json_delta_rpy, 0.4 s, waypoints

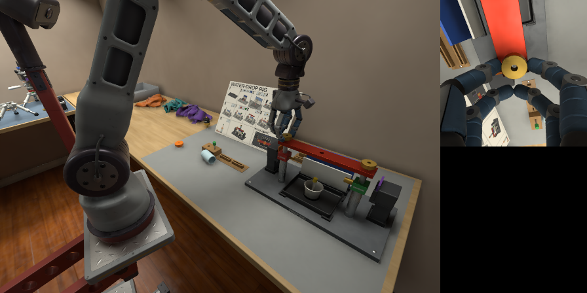R 827 -82 973, 1 0 -100, -100 -3 -1, 30, tips 19 -22 147, 18 24 147, -18 7 143, -18 -8 142. Base. Camera 355 -488 1291, 42 75 -52, 85 -52 -6

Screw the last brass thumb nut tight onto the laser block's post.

{"arm": {"position": {"x": -2.6, "y": -0.2, "z": -0.3}, "rotation": {"roll": 0.0, "pitch": 0.0, "yaw": 6.1}, "grip": 0.36, "thumb": {"thumb_x": 0.0, "thumb_y": -8.0, "thumb_z": -0.3}, "index": {"index_x": 0.0, "index_y": 7.6, "index_z": -0.5}, "middle": {"middle_x": 0.0, "middle_y": 20.6, "middle_z": 3.3}, "ring": {"ring_x": 0.0, "ring_y": -19.8, "ring_z": 3.5}}, "base": {"forward": -0.2, "left": 0.1, "turn_left": 0.0}}
